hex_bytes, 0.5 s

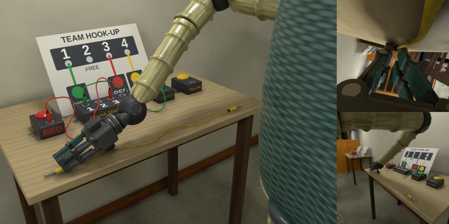R -282 483 710, -74 37 -56, 60 -1 -80, 13. Camera 513, -1 43 90, 100 1 0

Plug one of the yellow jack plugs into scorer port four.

7257EB6CB7C2894741FFF
